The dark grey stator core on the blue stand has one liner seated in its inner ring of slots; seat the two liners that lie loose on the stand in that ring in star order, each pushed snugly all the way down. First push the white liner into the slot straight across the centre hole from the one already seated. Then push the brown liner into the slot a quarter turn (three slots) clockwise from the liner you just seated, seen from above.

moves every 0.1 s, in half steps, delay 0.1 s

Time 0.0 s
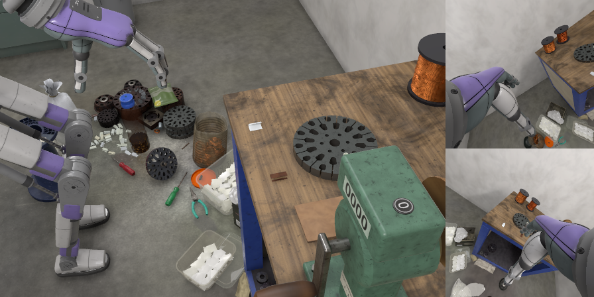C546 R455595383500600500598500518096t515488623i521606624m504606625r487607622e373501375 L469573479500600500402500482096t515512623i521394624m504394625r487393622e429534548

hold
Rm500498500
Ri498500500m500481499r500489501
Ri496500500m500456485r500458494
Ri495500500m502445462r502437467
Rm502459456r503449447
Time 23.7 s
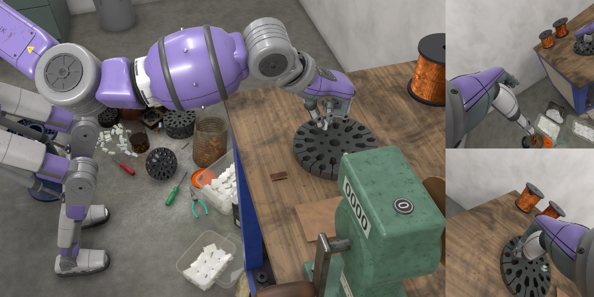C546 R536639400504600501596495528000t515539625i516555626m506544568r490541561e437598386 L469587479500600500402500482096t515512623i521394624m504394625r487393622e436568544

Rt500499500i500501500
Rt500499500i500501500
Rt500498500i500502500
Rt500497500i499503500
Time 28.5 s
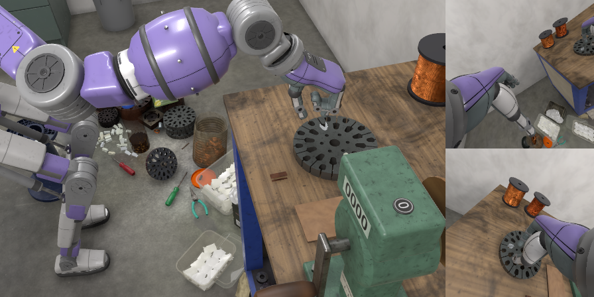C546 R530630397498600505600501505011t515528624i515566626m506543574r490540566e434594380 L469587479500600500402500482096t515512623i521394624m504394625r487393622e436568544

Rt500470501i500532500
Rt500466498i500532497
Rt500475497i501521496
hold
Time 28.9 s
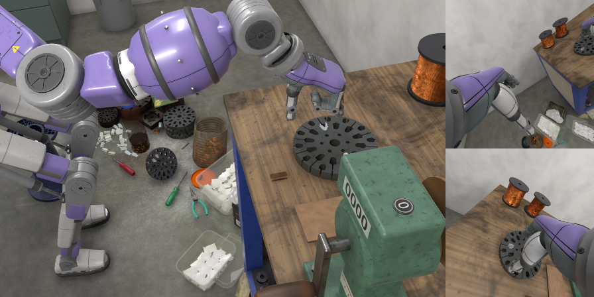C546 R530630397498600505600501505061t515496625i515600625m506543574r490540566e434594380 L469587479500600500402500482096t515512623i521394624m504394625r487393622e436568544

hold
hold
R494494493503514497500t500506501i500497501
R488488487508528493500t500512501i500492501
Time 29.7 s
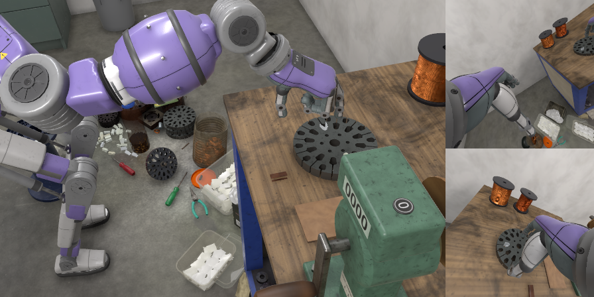C546 R527627394507599512598496479046t515506622i515591624m506543574r490540566e427595373 L469587479500600500402500482096t515512623i521394624m504394625r487393622e436568544

R477496479510536493500t501510487i501489485
R477498478510536493500t501511492i501490491
R477500478510536493500t501510497i501490497
R477502478510534493500t501505499i501494499
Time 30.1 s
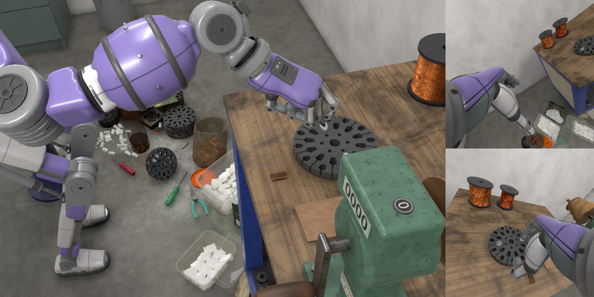C546 R523627390515598516590493457027t516518607i516576608m506543574r490540566e422596370 L469587479500600500402500482096t515512623i521394624m504394625r487393622e436568544

R476502476510534491500i501495500
R476504476510536491500i500497500
R477506478510536493500e479494485
R477506479510536493500t500503500
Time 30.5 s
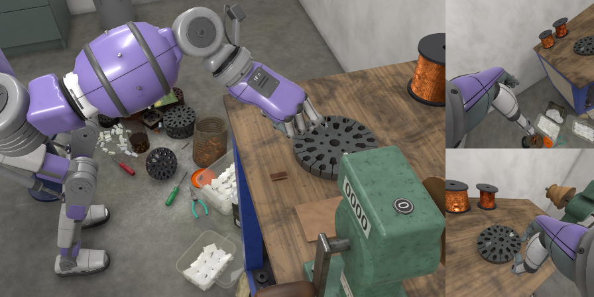C546 R518627385526595518576492435018t517523606i517568608m506543574r490540566e417596366 L469587479500600500402500482096t515512623i521394624m504394625r487393622e436568544

R477506478510536493500t500501500i500499500
R477508479510536493500t500502499i501497499m500500499r500500499
R480510481510536493500t500501500i500499500m500500501r500500501
R482508482508534491500i500499500m500501500r500501500
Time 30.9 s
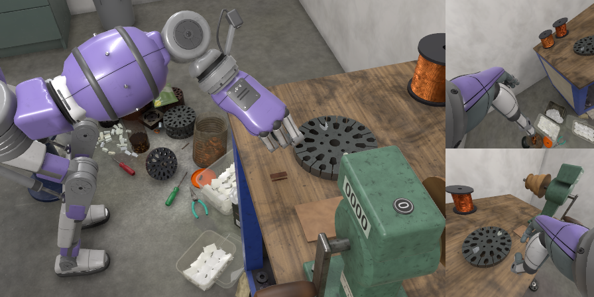C546 R513628380537592517553494416015t517525606i518566607m506543574r490540565e413596363 L469587479500600500402500482096t515512623i521394624m504394625r487393622e436568544

R483508484508536491500t500502500i499501500m500500501r500500501
R483508486510536493500i500501500
R486508489508532493500t500501500
R489510491507526494500
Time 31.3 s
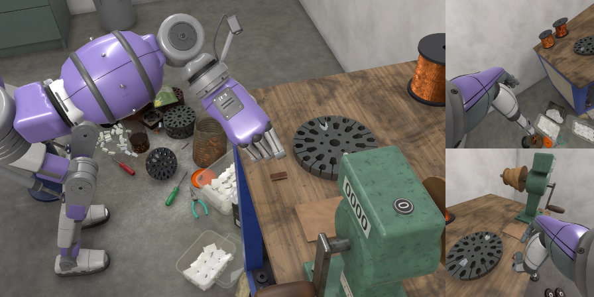C546 R510630376546588512530498405013t517527606i517567608m506543574r490540566e412598364 L469587479500600500402500482096t515512623i521394624m504394625r487393622e436568544

R490510493505518496500
R491510492504510499500
R494506493
hold
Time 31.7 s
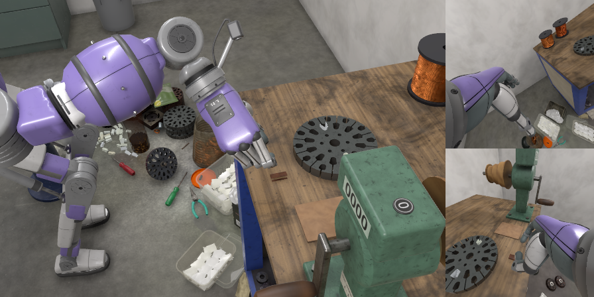C546 R508632375549587510519500402013t517527606i517567608m506543575r490540566e411599364 L469587479500600500402500482096t515512623i521394624m504394625r487393622e436568544

hold
hold
R500506500e499516504 L500506500
R501522502e499560519 L500520500e502518501
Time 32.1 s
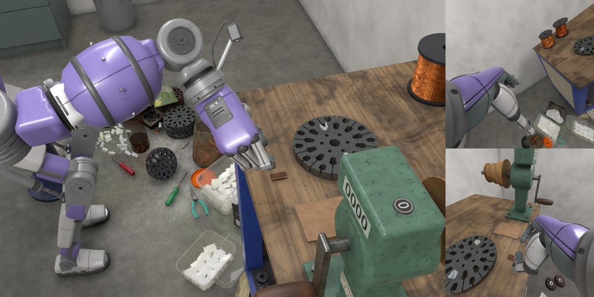C546 R508632375549587510519500402013t517527606i517567608m506543575r490540566e411600364 L469587479500600500402500482096t515512623i521394624m504394625r487393622e436568544

R501540502e498604536 L502538499e505532503
R500548500e500626550 L502546501e507540502
R499540498e504624557 L500540500e507536502
R499528498e508610564 L498526501e507524502
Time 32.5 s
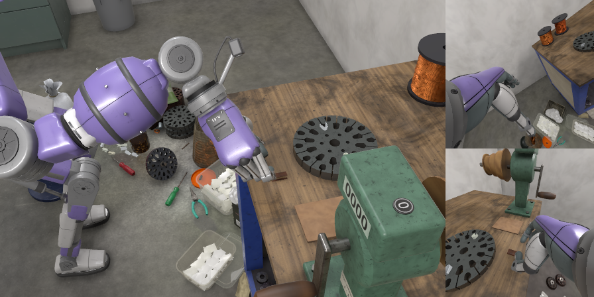C546 R508641375548587510519501402013t517527606i517567608m506543575r490540566e411623374 L469596479500600500402500482096t515512623i521394624m504394625r487393622e438575545

R500510500e512578561
Re507536538 L500498500
hold
hold
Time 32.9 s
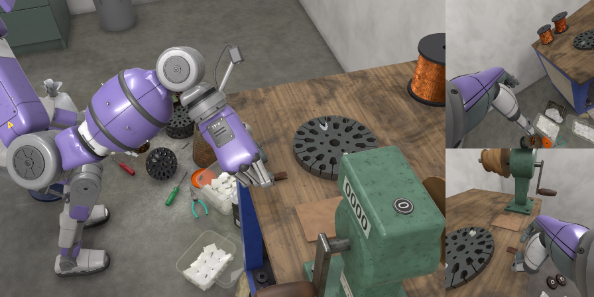C546 R508642375549587510519501402013t517527606i517567608m506543575r490540566e413633382 L469596479500600500402500482096t515512623i521394624m504394625r487393622e438576545

R500502500
R502504499500502500500
R506514498499504498500
R510524499
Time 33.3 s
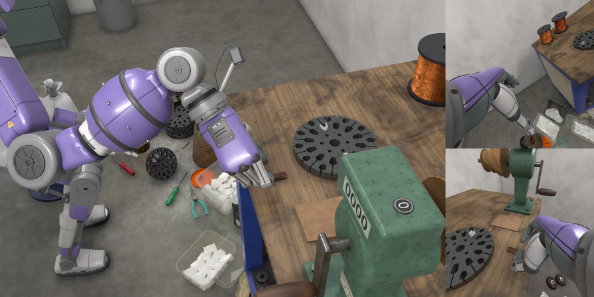C546 R509643374549586509518500402013t517527606i517567608m506543575r490540566e413634382 L469597479500600500402500482096t515512623i521394624m504394625r487393622e438576545

R515528502
R515522502
R509514502
R502510501
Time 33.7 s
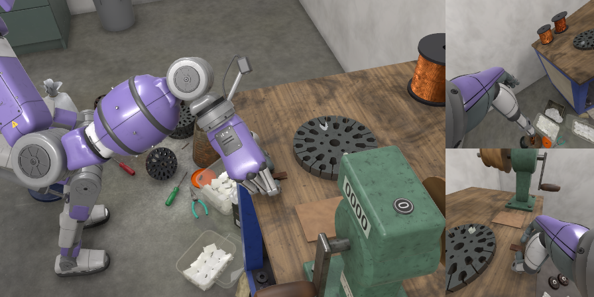C546 R511647375550586509517500402013t517527606i517567608m506543575r490540566e413635384 L469597479500600500402500482096t515512623i521394624m504394625r487393622e438576545

R500506500
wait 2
Rt500504500i500496500
Rt500505500i500495500
R500500500
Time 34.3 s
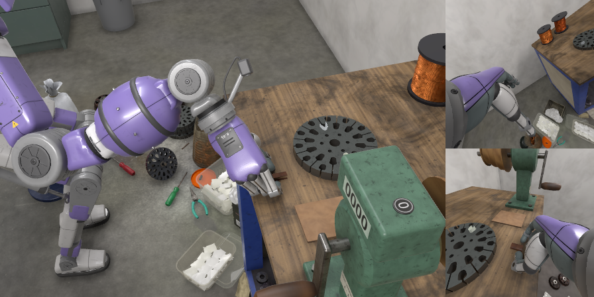C546 R511648375550586509517500402011t517529606i517565608m506543575r490540566e413635384 L469597479500600500402500482096t515512623i521394624m504394625r487393622e438576545

Ri501495500
Ri501495500
Rt500501500i501495500
Rt500503500i500495500
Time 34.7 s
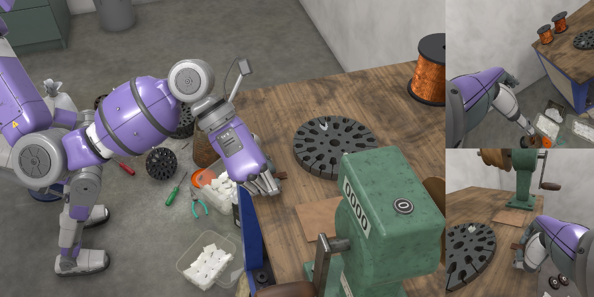C546 R511648375550586509517500402005t517532606i518560608m506543574r490540566e413635384 L469597479500600500402500482096t515512623i521394624m504394625r487393622e438576545

Rt500503500i500495500
Rt500501500i499500500
Rt500501499i500498498m500500498r500500498
Rm500500497r500500497
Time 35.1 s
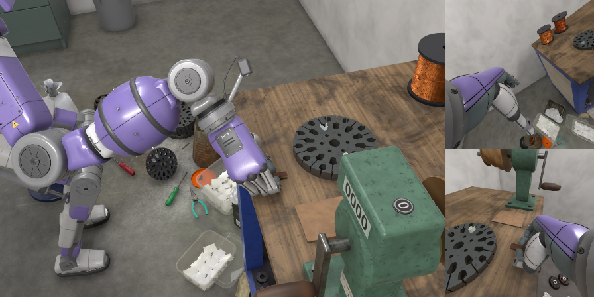C546 R511648375550586509517500402002t517533607i518557608m506543574r490540566e413635384 L469597479500600500402500482096t515512623i521394624m504394625r487393622e438576545

Rt500502499i500497499m500500497r500500497
Rm500500497r500500497
Rm500500497r500501498
Rr500501498
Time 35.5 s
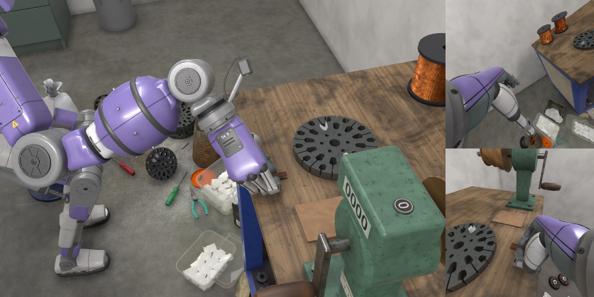C546 R511648375550586509517500402002t518534606i518557608m507543571r490540563e413635384 L469597479500600500402500482096t515512623i521394624m504394625r487393622e438576545

hold
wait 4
R507482502493494506500
R514464506487488512500
R519462507482482516500
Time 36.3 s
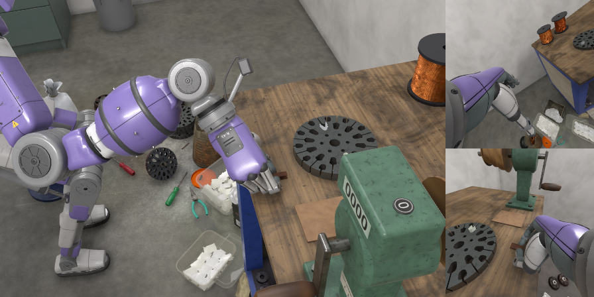C546 R512647375548587508519499402001t518534606i518557608m507543569r490541561e414634384 L469597479500600500402500482096t515512623i521394624m504394625r487393622e438576545

R517476508480478518500
R517482508478476519500
R517484508478476519500
R519486509476476519500
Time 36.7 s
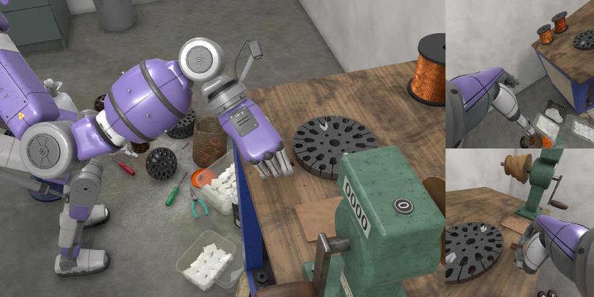C546 R515641376534594500536487408001t518534606i518557608m507543569r490541561e422627382 L469597479500600500402500482096t515512623i521394624m504394625r487393622e438576545

R522488510476476519500
R524488512477476521500
R524488510479476521500
R524490512478476519500
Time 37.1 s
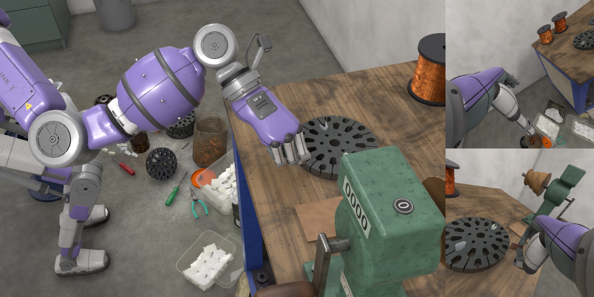C546 R519638378521597489554479418001t518534606i518557608m507543569r490541561e428622383 L469597479500600500402500482096t515512623i521394624m504394625r487393622e438576545

R525492514476476519500
R527492513476476519500
R527492513478476519500
R527492513478476519500
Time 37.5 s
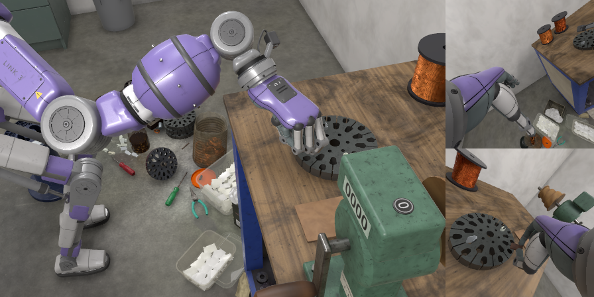C546 R523637380511597477568476431001t518534606i518557608m507543569r490541561e432619386 L469597479500600500402500482096t515512623i521394624m504394625r487393622e438576545

R527494515478476519500
R529494514479474521500
R529496514477476521500i501496498m500501499
R529496514476476519500
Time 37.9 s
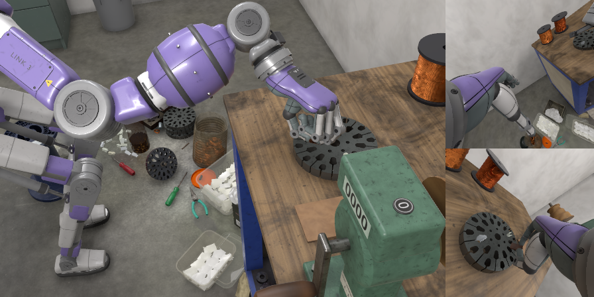C546 R530635382501592461584478450001t518534606i518557608m507543569r490541561e439614391 L469597479500600500402500482096t515512623i521394624m504394625r487393622e438576545

R530498516476476519500
R529498513478476519500
R527498513478476519500
R525498514478476519500
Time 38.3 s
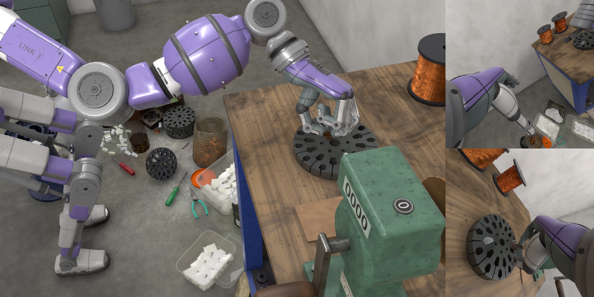C546 R535634384497584446594484469002t518534607i519557608m507544568r490541561e444610396 L469597479500600500402500482096t515512623i521394624m504394625r487393622e438576545

R525500516478476519500
R525502514476476519500
R525502514476476519500
R524502512479476521500
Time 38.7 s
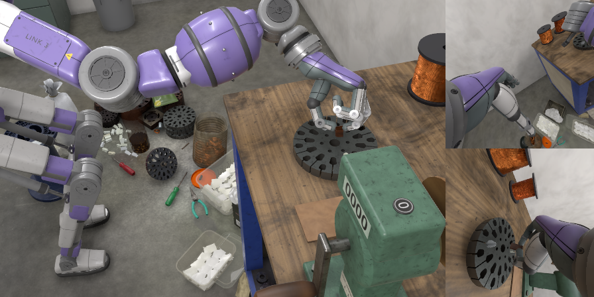C546 R541634387496573432599495488002t518534607i519557608m507544568r490541561e448607401 L469597479500600500402500482096t515512623i521394624m504394625r487393622e438576545

R522502512479476521500
R520504513478474519500
R520506511476474519500
R519504509476476519500
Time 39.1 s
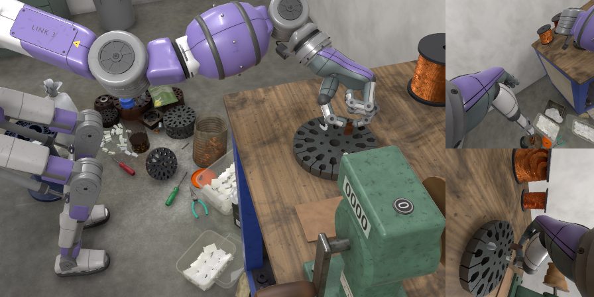C546 R545634389499561421599509506002t518534607i519557608m507544568r490541561e451604406 L469597479500600500402500482096t515512623i521394624m504394625r487393622e438576545

R515504510478478519500
R513504509482480516500
R509506504487484512500
R509508504492490509500
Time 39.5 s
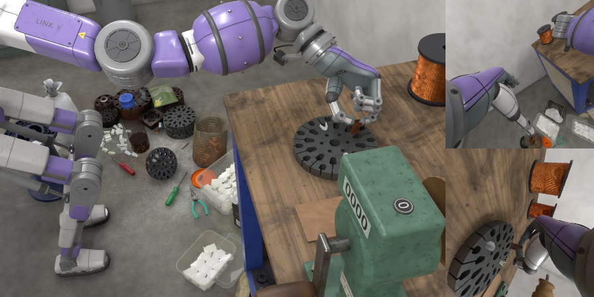C546 R549634390504550413596522517002t518534607i519557608m507544568r490541561e452603409 L469597479500600500402500482096t515512623i521394624m504394625r487393622e438576545

R510508505
R508508506498498501500
R506508505
R502508501
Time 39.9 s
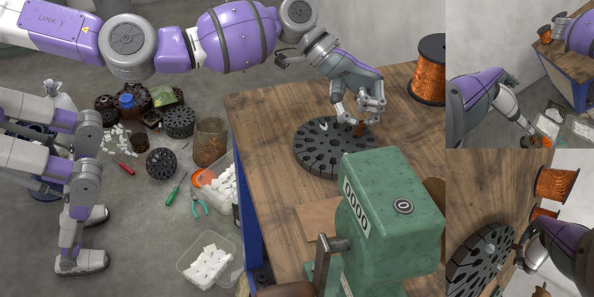C546 R550636391506547412594526520002t518534607i519557608m507544568r490541561e453602413 L469597479500600500402500482096t515512623i521394624m504394625r487393622e438576545

hold
hold
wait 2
R498504501500498500500
R498508501500496500500
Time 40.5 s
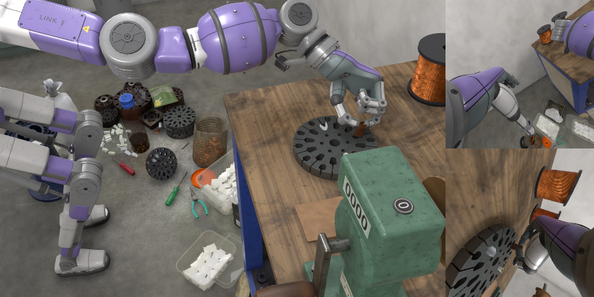C546 R551637391507546412594526521002t518534607i519557608m507544568r490541561e453603413 L469597479500600500402500482096t515512623i521394624m504394625r487393622e438576545

R502510499
R502508499502500493500
R498508501505500482500
R493510496507500475500e475528451
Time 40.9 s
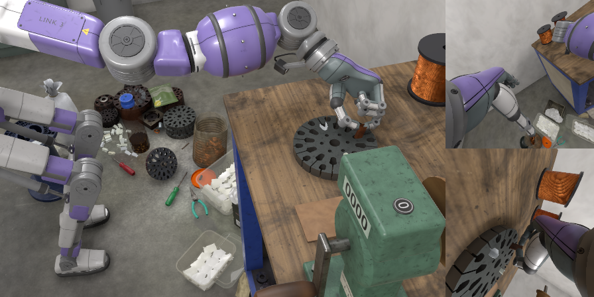C546 R551638392509547412594524522002t518534607i519557608m507544568r490541561e453604412 L469597479500600500402500482096t515512623i521394624m504394625r487393622e438576545

R493512496509500472500e474526453
R493510498507500473500
R496506501505500482500
hold
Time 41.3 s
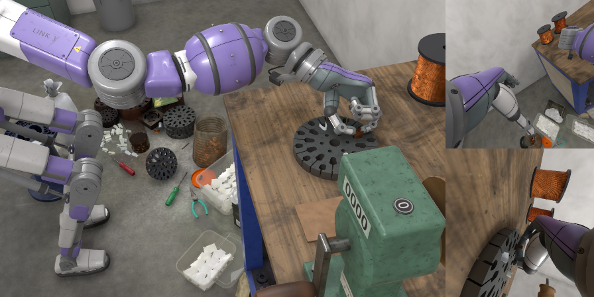C546 R550641391519549415597503523002t518534607i519557608m507544568r490541561e447610402 L469597479500600500402500482096t515512623i521394624m504394625r487393622e438576545

hold
Ri500497498
Rt500501500i500499500
R500502500t500499500i500501500
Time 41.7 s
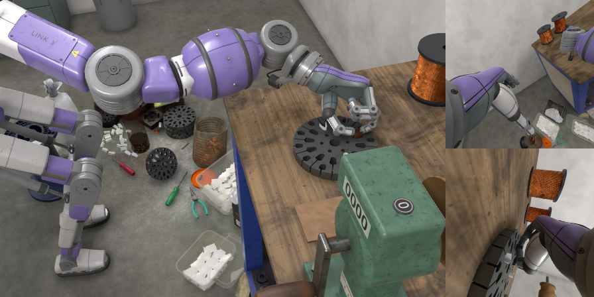C546 R550641391519549415597501523002t518534607i518557608m507544568r490541561e447611402 L469597479500600500402500482096t515512623i521394624m504394625r487393622e438576545

Rt500498500
Rt500497500i500502500
Rt500495500i499507500m500500502r500500501
Rt500491501i499511499m500499504r500499503
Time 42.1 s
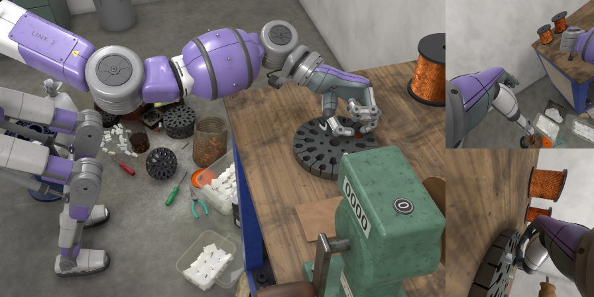C546 R550641391519549415597502523004t518532607i519558608m507544568r490541561e447611402 L469597479500600500402500482096t515512623i521394624m504394625r487393622e438576545

Rt500495500i499509499m500499505r500499504
hold
Rm500500502r500500502
hold
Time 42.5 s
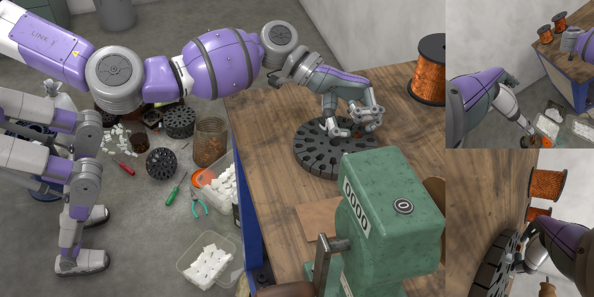C546 R550641391519549415597502523016t518525607i517569608m507543574r490540566e447611402 L469597479500600500402500482096t515512623i521394624m504394625r487393622e438576545

hold
R500498500
R500488500m500500501
R498478499
R490478495
R481484491
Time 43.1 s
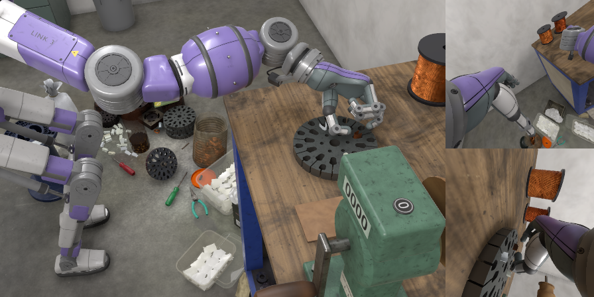C546 R550639391519549415597502523016t518525607i517569608m507543574r490540566e447610402 L469597479500600500402500482096t515512623i521394624m504394625r487393622e438576545

R474496489
R472504491
R481512493
R494514495
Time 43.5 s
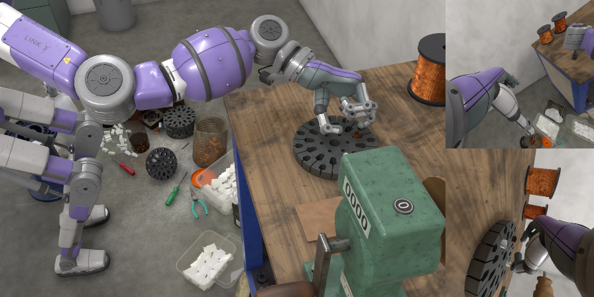C546 R544638389520549415597502523016t518525607i517569608m507543574r490540566e443612395 L469597479500600500402500482096t515512623i521394624m504394625r487393622e438576545

R500516500
R501516502
hold
hold
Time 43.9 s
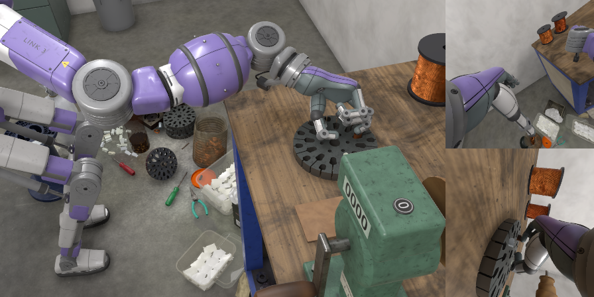C546 R544640389520549415597501523016t518525607i517569607m507543574r490540566e443612395 L469597479500600500402500482096t515512623i521394624m504394625r487393622e438576545

hold
R500492500
R498474499501500502500i500500501
R494444493507500504500
R484426488518500505500
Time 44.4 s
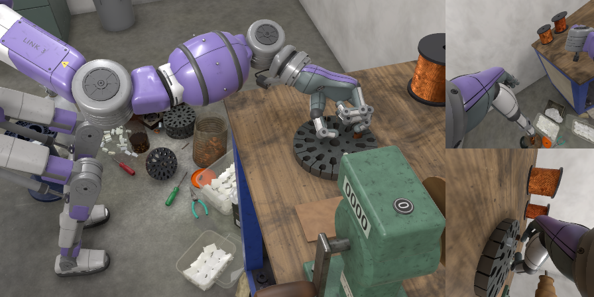C546 R544637389519550416597502523016t518525607i517569608m507543574r490540566e443610394 L469597479500600500402500482096t515512623i521394624m504394625r487393622e438576545

R474420481526500505500e489462455
R466426475531500506500
R463432471531500508500
R464442475527500507500
